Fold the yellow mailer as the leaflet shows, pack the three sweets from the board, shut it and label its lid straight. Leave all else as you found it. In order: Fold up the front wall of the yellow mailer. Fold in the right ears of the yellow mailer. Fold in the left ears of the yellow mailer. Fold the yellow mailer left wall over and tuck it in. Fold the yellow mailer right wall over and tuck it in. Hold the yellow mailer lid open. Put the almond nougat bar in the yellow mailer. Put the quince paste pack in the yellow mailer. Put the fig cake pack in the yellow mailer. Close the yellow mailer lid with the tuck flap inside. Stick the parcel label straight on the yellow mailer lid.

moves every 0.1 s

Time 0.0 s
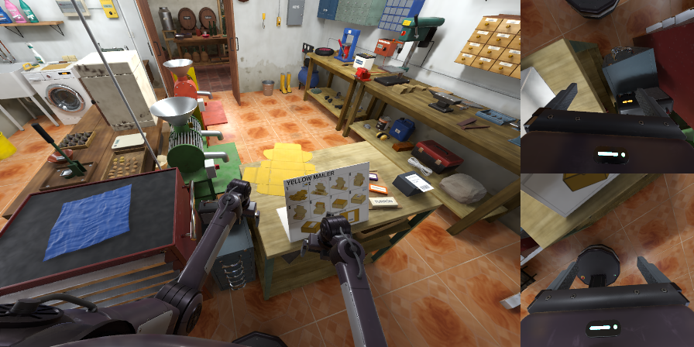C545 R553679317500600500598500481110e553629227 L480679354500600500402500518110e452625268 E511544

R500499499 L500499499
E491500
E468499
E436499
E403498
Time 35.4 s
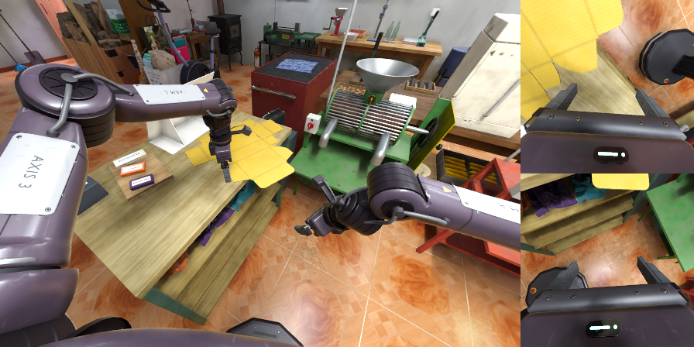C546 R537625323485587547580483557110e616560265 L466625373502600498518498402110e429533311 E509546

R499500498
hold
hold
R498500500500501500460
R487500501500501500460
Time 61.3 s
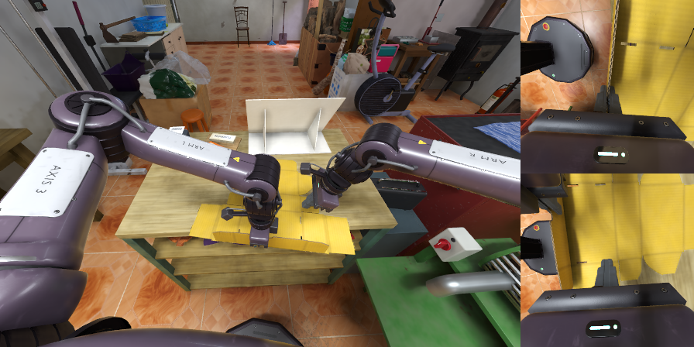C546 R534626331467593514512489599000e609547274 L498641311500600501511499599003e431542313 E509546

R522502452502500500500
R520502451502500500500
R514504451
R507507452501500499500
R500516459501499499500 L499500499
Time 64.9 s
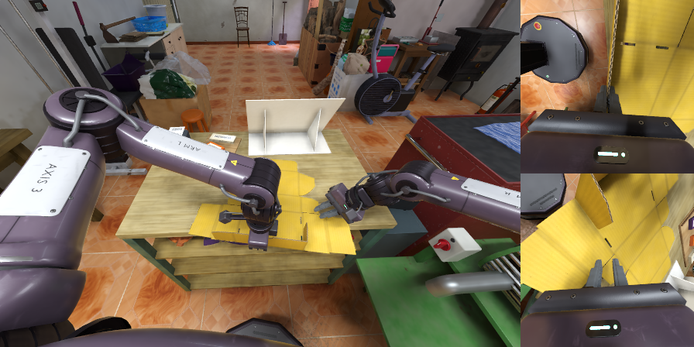C546 R547638335448583522436446555026e620553259 L498639310501600509512491599003e431540313 E509546

R507504524512488503534 L499489497508500499500
R508505524512488502500 L499488496510501498500
R507506524513487502500 L499486496512501498500e509481496
R507507524513487503500e491505514 L499483495514500498500e516472494
R508507523513488503500 L499483495514500498500e521471492
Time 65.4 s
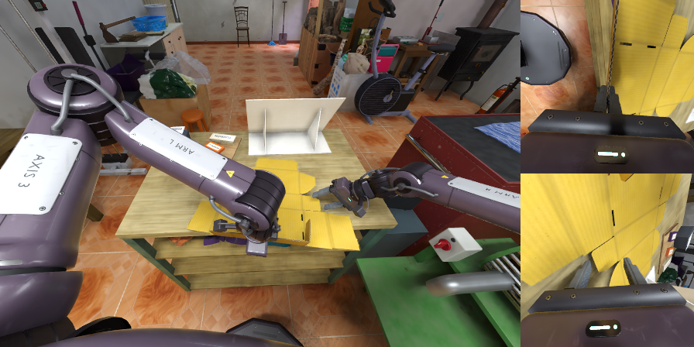C546 R552642349438574526430433524060e617556264 L498631309504595530512470595003e435531311 E509546

R506506522512489502500 L499484495513501498500e522473491
R496505514507493501500 L498490497508501499500e514483493
R486502507 L498497498
R481500503 L498505500496500500500
R482499502 L499510502491500501500
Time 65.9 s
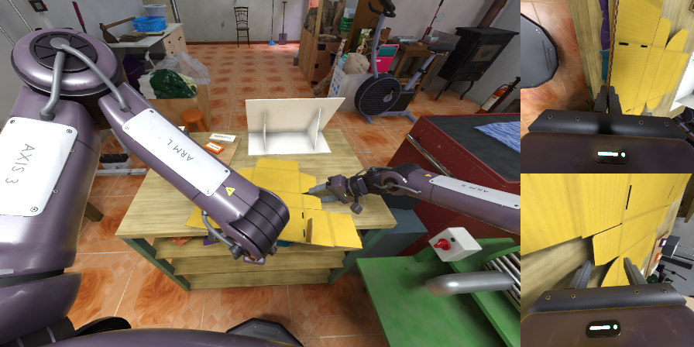C546 R549644357433569527430429509060e612558270 L498628308505592540512460591003e440524309 E509546

R488499500 L500515504486499502500
R494499499500500500460 L501519506482500502500e480523507
R496500499500500500460 L502521506481500501500e483526507
R495501499500500500460 L501520506482500501500
R494501499 L500515504486500501500
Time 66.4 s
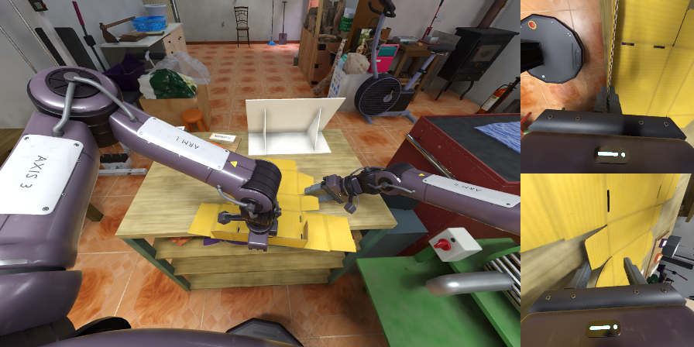C546 R546645357434570528429430509058e612559271 L498639311501600509512491599003e433534312 E509546

R494501499500500501460 L500510502490501501500
R494502499500500501466 L501505500
R494502499
R495501500
hold
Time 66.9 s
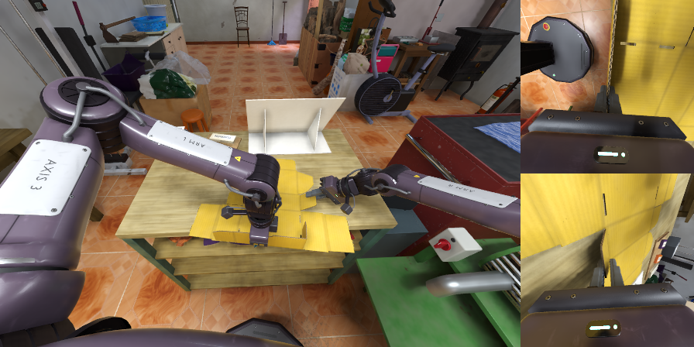C546 R543646357433569527430429509010e611560272 L498641312500600500511500599003e433537313 E509546

hold
R499499499
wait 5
R498499500
hold
hold
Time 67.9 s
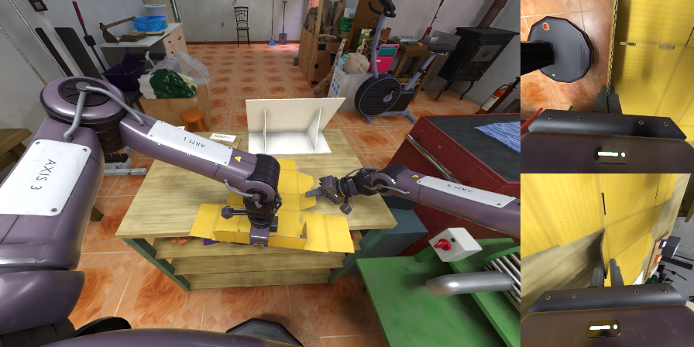C546 R543646358433569527430429509010e611560273 L498641312500600501511499599003e433537313 E509546

hold
R497498500500499495497 L499500499499501500507
R495497502499498489500
R493496502498498486500
R494496500499499485500
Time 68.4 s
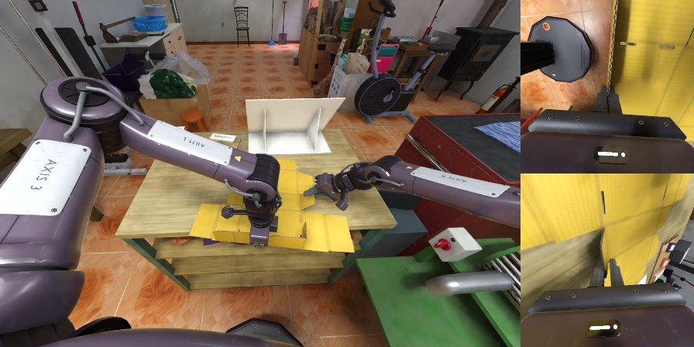C546 R542645359442578525421439508010e607556276 L498641312500600500511500599003e433537313 E509546

R495495498502500484500
R495493497504500483497
R495491494507500483500
R494490492508500484500
R494490491509500485507
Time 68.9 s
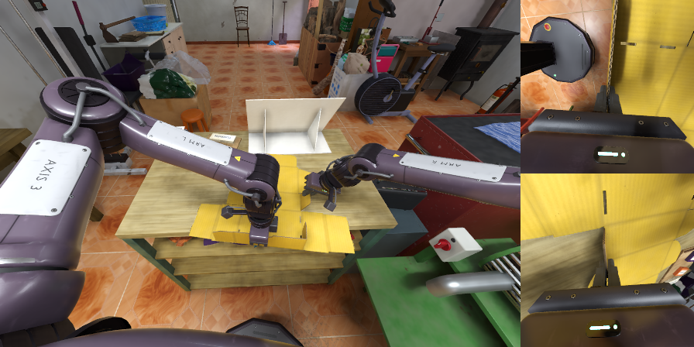C546 R540642357469589534406465505002e604547279 L498642312500600499512501599003e433537313 E509546

R494491490509500486500e490484506 L500499500
R493492487508501486500e488487508
R492491484507502486500e486489509
R490492481507503487500
R490494478505503489500
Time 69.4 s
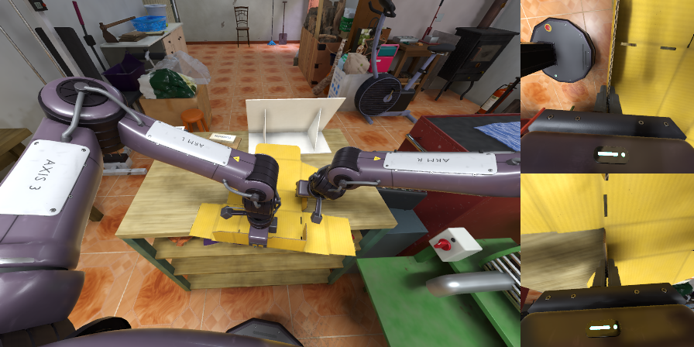C546 R538637352497586551401492508003e597540284 L498641311500600499513501599003e433537313 E509546

R490495477503502492500
R491497476502500495500
R493500475
R494503475497499501507
R494505478494499502500 L503499506
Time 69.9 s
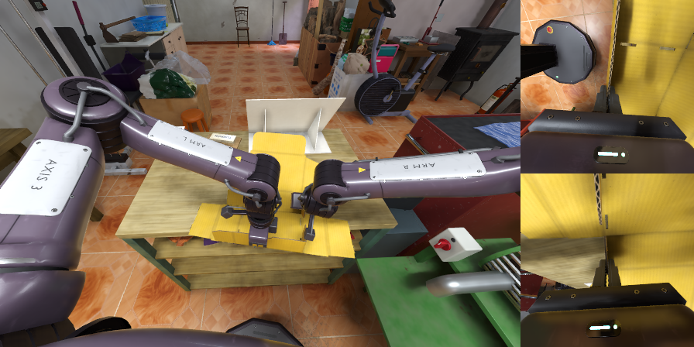C546 R536636342507582557401501511003e593539286 L498641311499600498513502599003e433537313 E509546

R494507482492499502500 L503499510
R495510488490498502500 L504499516
R495513494489498502500 L504499519
R497516503490499502500 L505499522
R498518511491499502500 L505499523
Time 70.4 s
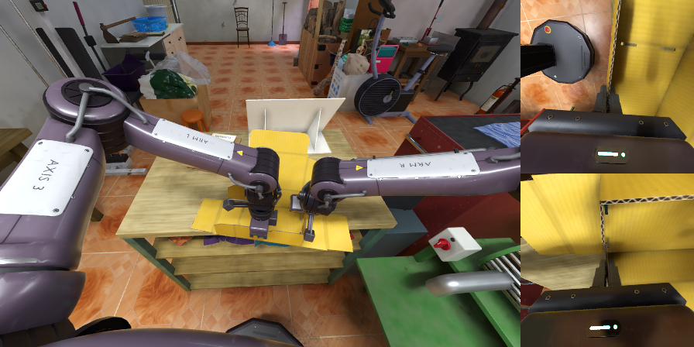C546 R536639340506589546401501512004e592540288 L498642318499600498513502599003e434537314 E509546

R499518517492498502500 L505499524
R500515518e490507507 L504499523
R500510519497499501500 L503499522
R500506517 L503499520
R501505513 L503499516
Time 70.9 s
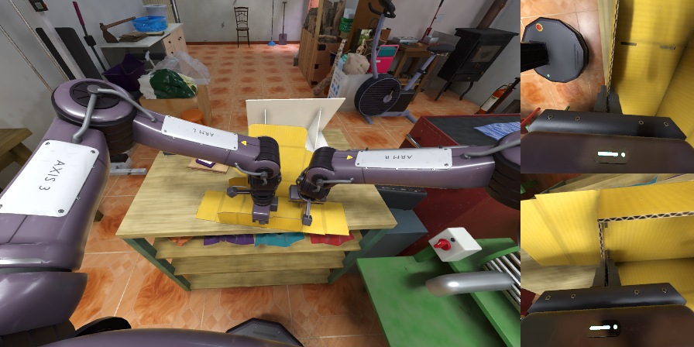C546 R536643351505591540401500510003e589543290 L500642329500600499512501599003e436538314 E509546

R500505510 L502499512
L502499507e504498500
R499505500 Le504498500
hold
L501499500
R499505498499500500504
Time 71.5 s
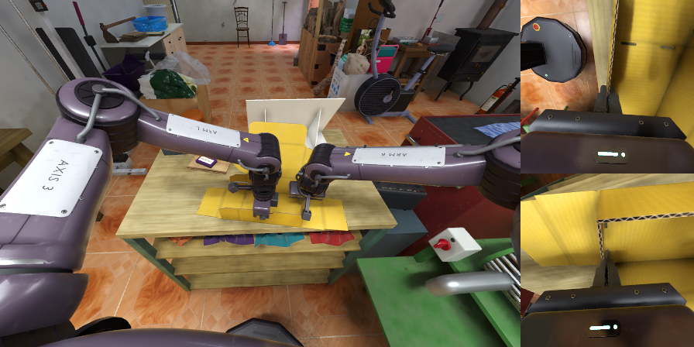C546 R536644354505591540401500510003e587543291 L500642332500600499512501599003e437538314 E509546

R499511497500500500500
R499517497501500500500
R499521497502501500500
R499521498502501500500
R501519497
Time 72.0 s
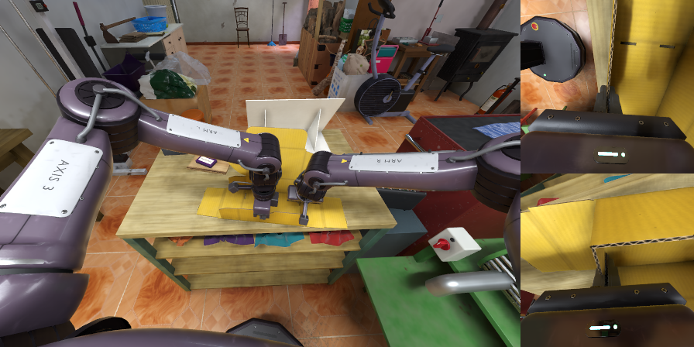C546 R536647354505589544401500512003e587546292 L500642333500600500512500599003e437538314 E509546

hold
hold
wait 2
R501519497499500500490
hold
R501519497497499501500
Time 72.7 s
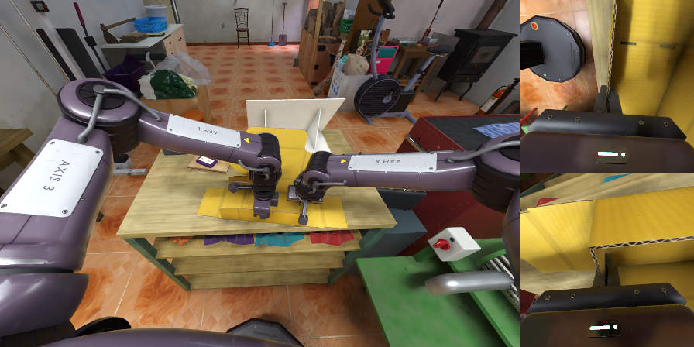C546 R536647355506589545401500513002e587546292 L500642334500600500512500599003e437538315 E509546

R500518496496498501500
R500518496495498501500
R499518496493498501500
hold
hold
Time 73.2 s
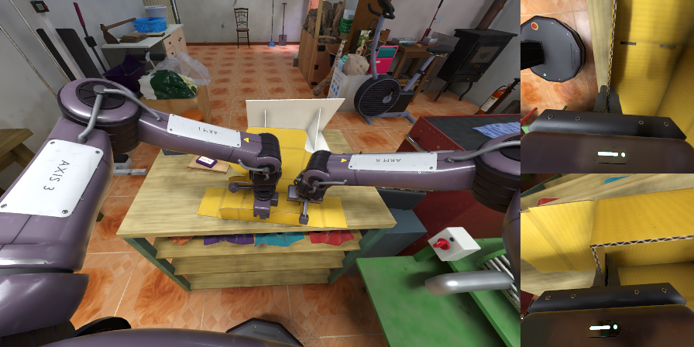C546 R536647355505590543401500511002e587546292 L500642334500600500512500599003e437538315 E509546

R500518498498499500500 L500499500499501500490
R500518500502499500500 L500499500500501500511
hold
R500517500502499500500
hold
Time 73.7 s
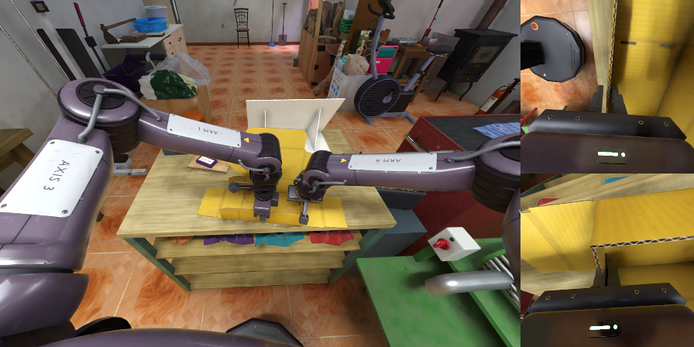C546 R536647355505590544401500511002e587546292 L500642334500600501512499599014e437538315 E509546

hold
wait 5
L500501502
hold
hold
hold
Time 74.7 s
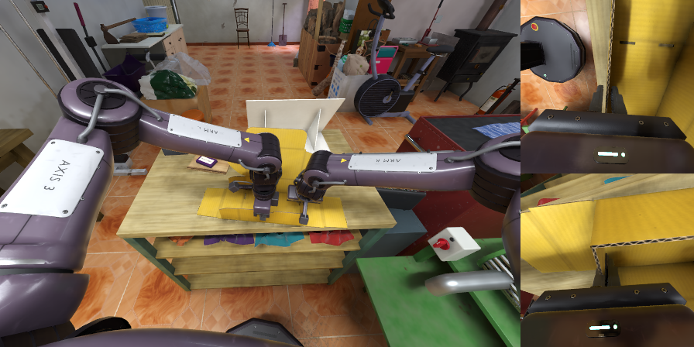C546 R536647355505590544401500511002e587546292 L500642334500600500512500599014e437538315 E509546

L497488501501503500500
L494476501503506499486
L486472500504509498500
L477476498505512497500
L469486497505514494500e453488484
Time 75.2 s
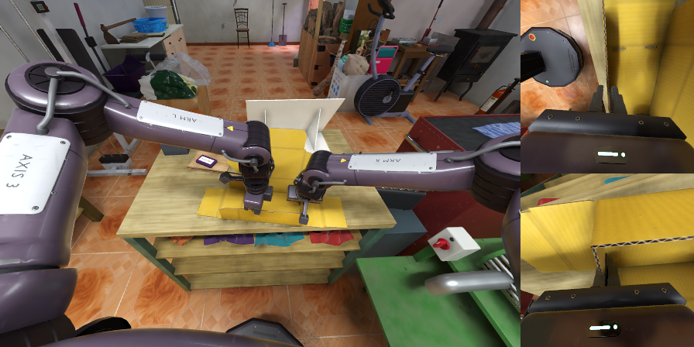C546 R535647355505590544401500511002e587546293 L494631334503600507525493596009e427531312 E509546

L463497496504516492500e444496480
L460501495503516491500e441504475
L460502495504516491500
L462504495504516492500e444520467
L466509496504516493500e451527467
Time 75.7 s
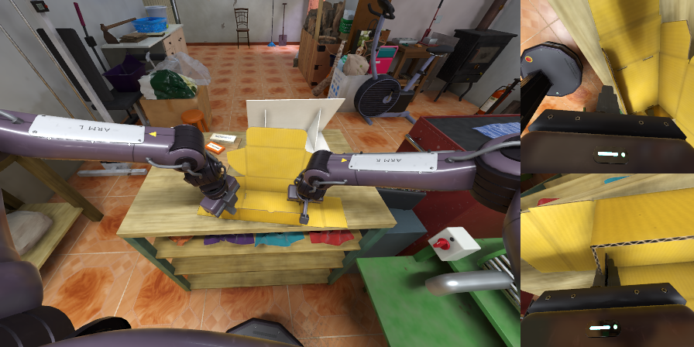C546 R536647355505590544401500511002e587546292 L474630331522597511551479584000e396534297 E509546

L478524499504517496500e471530481
L490538503505518500500e491529498
L497534513505518502500e502522507
L498522521505517502500
L501509526506517502500
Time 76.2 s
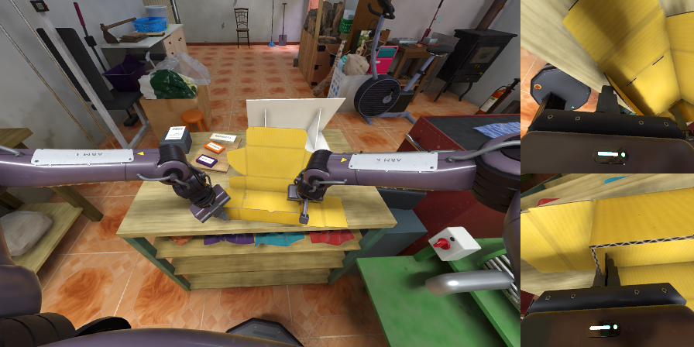C546 R536647355505590544401501511002e587546292 L467644335527596511574472561000e390546294 E509546

L505503528507517502500
L512500526508517502500
L517500522509516502500
L523500517509516502500
L526500512508517503500
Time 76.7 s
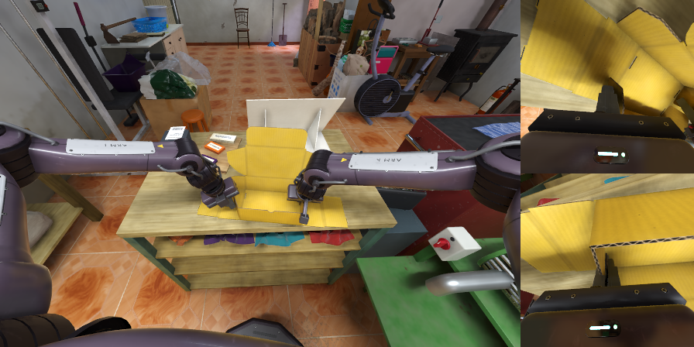C546 R536647355506590544401501511002e587546292 L474645347528595516590468529000e398546301 E509546

L529500504506517503500e525493516
L530500496504517503500
L527500490502518503500
L523500485501518503500
L516500486500514502500
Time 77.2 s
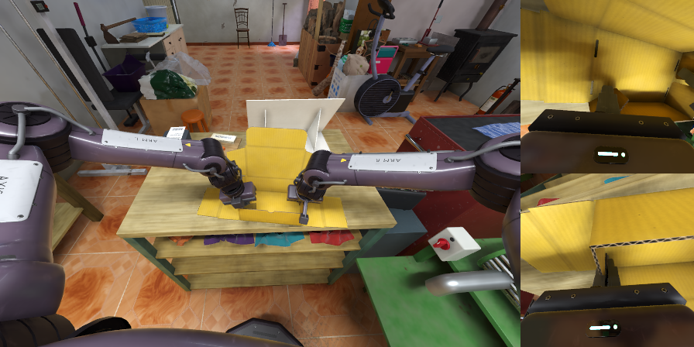C546 R536647355505590544401501511002e587546292 L488645344527595513596473495000e410543308 E509546

L509501490500509501500
L503501495
hold
L500500500
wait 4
L501500500
hold
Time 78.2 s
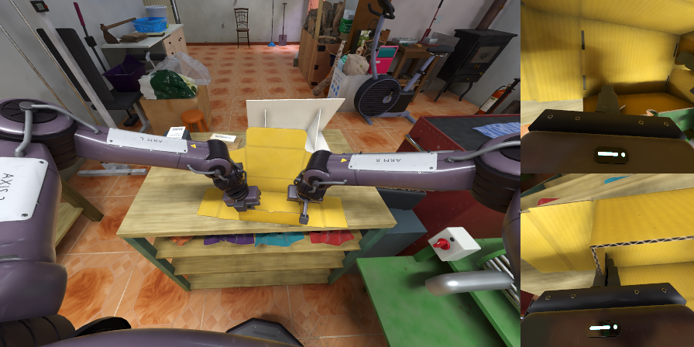C546 R536647355505590544401501511002e587546292 L491645341527596511596474487000e412543309 E509546

hold
hold
L495493509501501499500
L488485518502501496500
L481479522502502492500
L478476523502503487500
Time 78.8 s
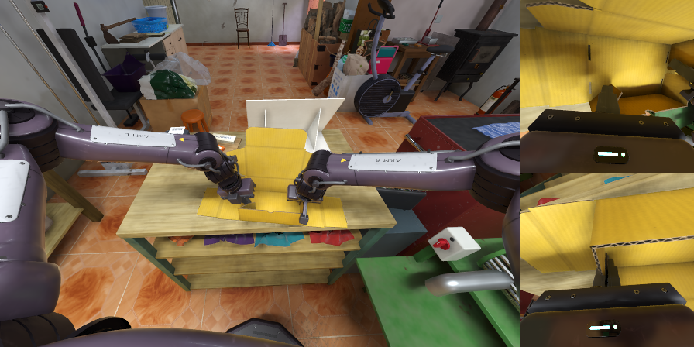C546 R536647355505590544401500511002e587546292 L486639347533593513594468485000e405541305 E509546

L476476522501503484500
L475480522500503482500
L474487528500503482500
L473495535499503482500
L475500540498504483500
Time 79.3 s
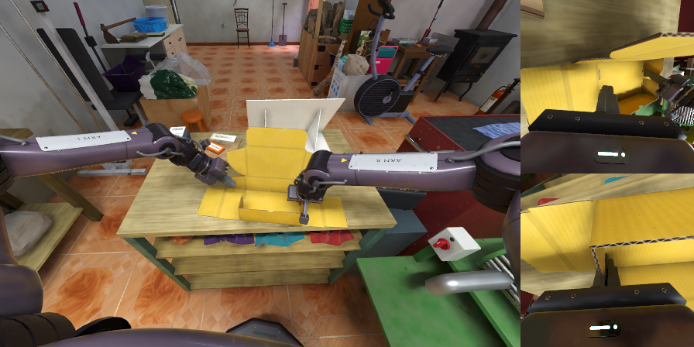C546 R536647355505590544401500511002e587546292 L472630362563577510577440480000e391546295 E509546

L479504542499504484500
L492512541499503487500
L505520534499501492500
L512526513501500498500
L511527492503499503500
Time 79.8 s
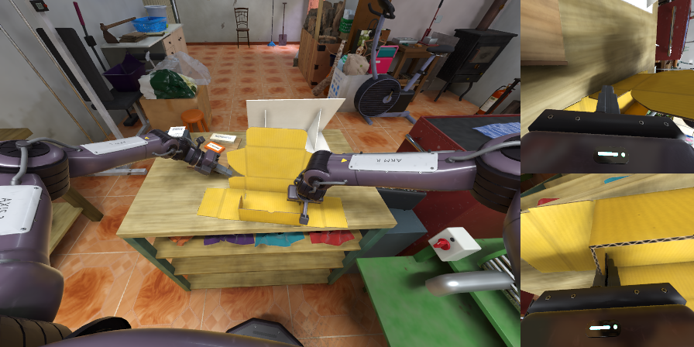C546 R536647354505590544401501511002e587546292 L469638379577564506563426477000e400557303 E509546

L506519480507497508500e486495492
L503509478510496511500e481486486
L503504480511495513500
L505505482511495514500
L508507483510494515500
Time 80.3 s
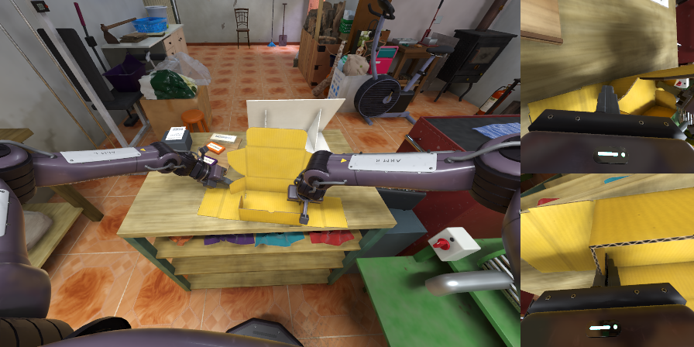C546 R536647355506590544401501511002e587546293 L471642369562575525578445470000e392552297 E509546

L511508484509493516500
L515510485507493517500e509499508
L519511487504493517500e518502516
L527506492503492517500e532499526
L532500496503492516500e544494531
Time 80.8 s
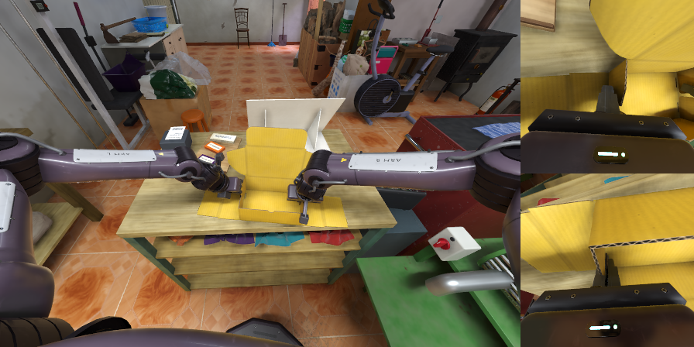C546 R536647355506590544401501511002e587546292 L479645362533585541594475478000e399551302 E509546

L535499502505493513500e550495530
L534499508505495509500e549498525
L526498511505497505500
L516498510504498503500
L507499506
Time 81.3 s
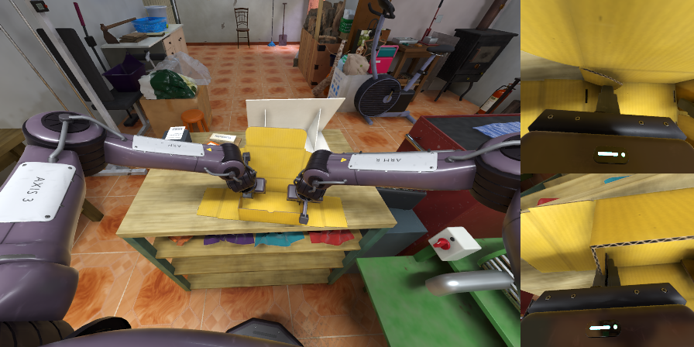C546 R535647355505590544401501511002e587546292 L493644365516585551598491484000e418549312 E509546

hold
hold
hold
L496493494498501497500
L491485488496503494500
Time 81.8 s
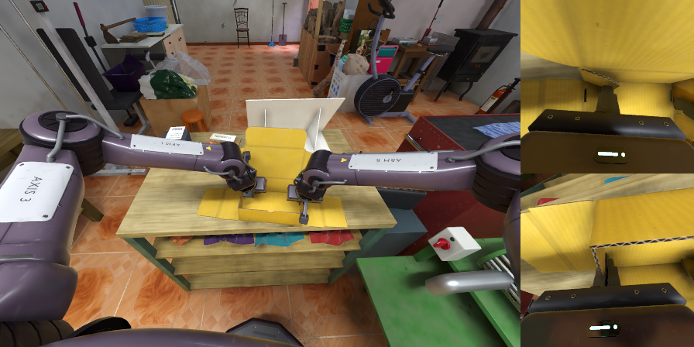C546 R535647355505590544401500511002e587546292 L493641364518585549598488484000e417549312 E509546

L483478484494503491500
L475476482492502489500
L468478485490499488500
L463483490489497488500
L459491496490497490500
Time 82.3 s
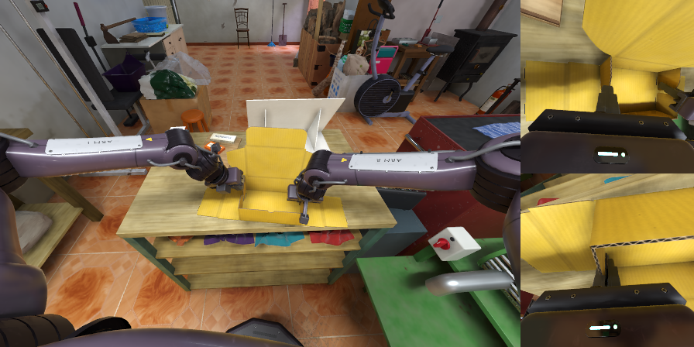C546 R536647355505590544401500511002e587546292 L477630356536586536593466488000e393546297 E509546

L456498500492498492500e470503469
L454503504493500494500
L453507505494502496500
R501517500502499502500 L453510506495502496500
R501517500502499504500 L453510507495502496500
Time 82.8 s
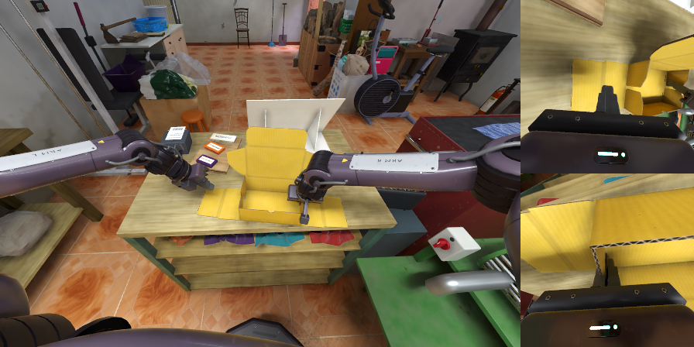C546 R536647355504590544401499511002e588546292 L451633358546585525589455491000e381549282 E509546

R501517500502499505500 L455511506495502496500
R501517500502499505500 L460515506495502496510
R501517500502499506500 L470526505496502496507
R501517500502499506500 L481534503497502497500e505505510
L490532501497501498500
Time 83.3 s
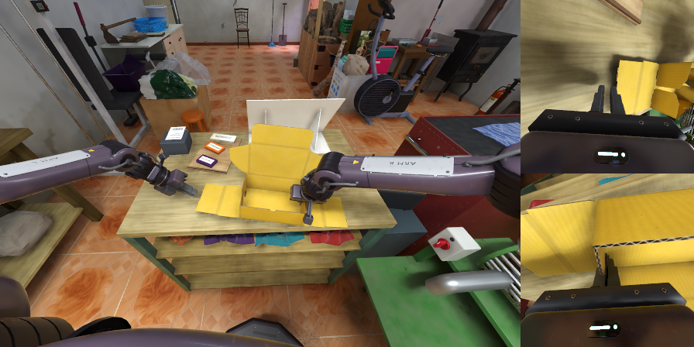C546 R537647355498590544401492510002e593547290 L434646360553583517585448492007e380553282 E509546

R501517500502500503500 L497522501
L505512500499500498500
R500517500502500502500 L514502500500500497500
L520497499501499496500
L524493498501499494500
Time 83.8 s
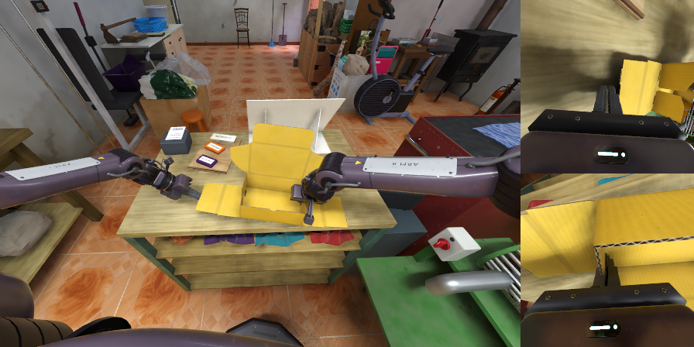C546 R537647355497589545401491510002e593547289 L439649360558580517582443492004e381555284 E509546

R500517500502500500500 L520485499501498492500
R499517500502500498500 L517478500501498490500
R498517500502500498500 L521473500502499488500
R499517500502499498500 L520472501502497488506
R499517500502499498500 L521472501502496488500
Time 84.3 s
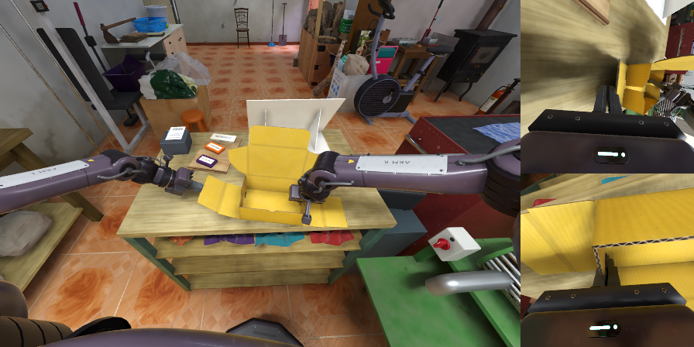C546 R536647355502590544401497510002e591546291 L449636360571566522569428494004e378556278 E509546

R499517500502500497500 L525475501503496489540
R499517500502500497500 L529484500504496492540
L532493500504495495540
R500517500502499500500 L535503500503495498540
L534511499503496499532e507503513
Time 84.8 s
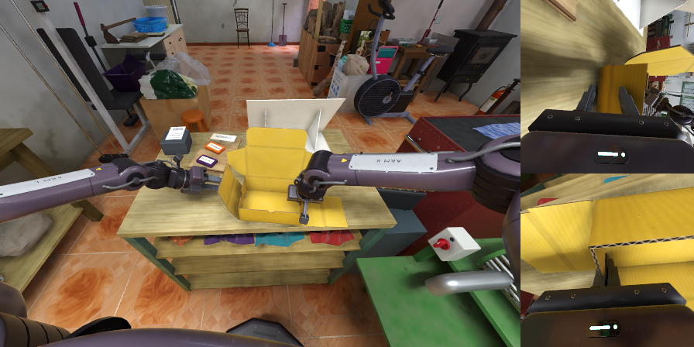C546 R536647355505590544401500511002e588547293 L465631360576557532561421494050e377558277 E509546

L527511498502497500500
L517507499501498500500
L509504499501499500500
hold
hold
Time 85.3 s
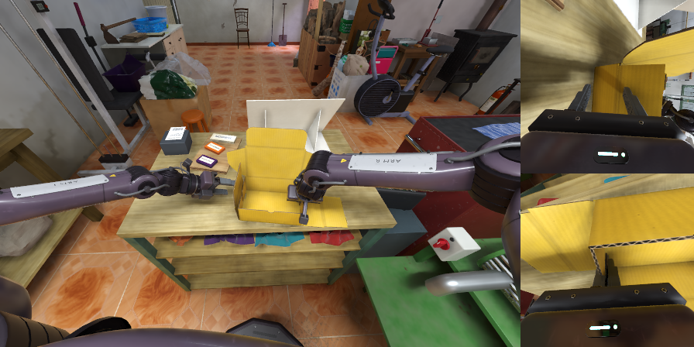C546 R536647355506590544401500512002e587547293 L471634359575555536561421494060e379559280 E509546

hold
L509501500500500502500
L518501500500500504503
L526500499500500508500
L529498498501500511500
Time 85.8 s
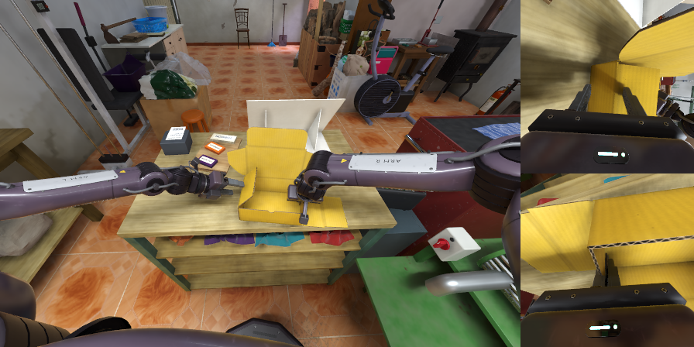C546 R536647355505590544401500512002e588547293 L478634358570562536568427494059e382558284 E509546

L529498499501501514500
L525501499501501517497
L515504500502500519500
L509506499502500519500e524486523
L505507499502500520500
